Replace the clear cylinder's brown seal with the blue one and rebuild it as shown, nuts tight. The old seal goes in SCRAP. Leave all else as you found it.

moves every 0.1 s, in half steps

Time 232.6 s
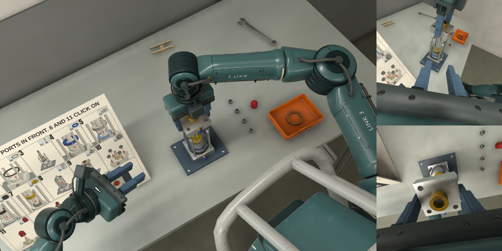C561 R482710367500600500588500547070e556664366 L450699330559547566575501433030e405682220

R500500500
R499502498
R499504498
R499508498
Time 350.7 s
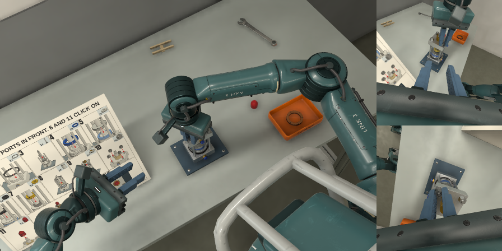C561 R479720358500600500418500557012e554670367 L450699330559547566575501433030e405682220

R500500500498618501500
R500500500498616501500
R500500500498618501500
R500500500500618500500
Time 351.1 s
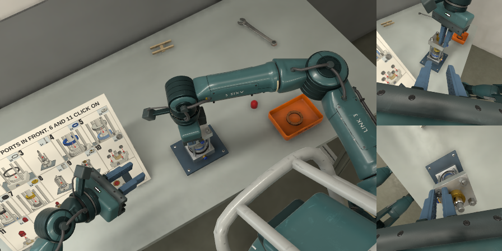C561 R479720358500600500476500597012e554668366 L450699330559547566575501433030e405682220

R500500500500618500500e499484496
R500500500498616501500
R500500500498616501500
R500500500498616501500
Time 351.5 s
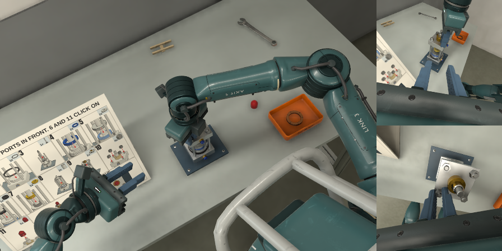C561 R479720358500600500565500576012e554666366 L450699330559547566575501433030e405682220

R500500500500616500500
R500500500500616500500
R500500500498616501500
R500500500498618501500e496482495
